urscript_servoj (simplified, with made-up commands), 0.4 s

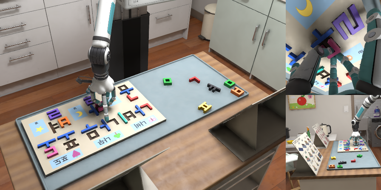R joints 39 64 75 0 41 -132, 551 -393 842, 0 0 -100, -6 100 0, 10, tips 0 -12 147, 103 -33 137, 8 10 147, -8 12 146, -104 -34 137. Torso joints 785. Base. Camera 1476 -678 1698, -68 35 -65, 45 89 1
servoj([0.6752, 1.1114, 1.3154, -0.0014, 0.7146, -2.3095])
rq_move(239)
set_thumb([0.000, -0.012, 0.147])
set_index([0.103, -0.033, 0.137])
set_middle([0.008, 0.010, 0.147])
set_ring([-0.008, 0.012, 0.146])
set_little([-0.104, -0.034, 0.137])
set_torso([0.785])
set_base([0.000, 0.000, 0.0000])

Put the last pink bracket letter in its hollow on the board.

servoj([0.6757, 1.1291, 1.3053, -0.0014, 0.7071, -2.3103])
rq_move(255)
set_thumb([0.000, -0.008, 0.145])
set_middle([0.007, 0.007, 0.145])
set_ring([-0.008, 0.010, 0.146])
set_little([-0.103, -0.034, 0.137])
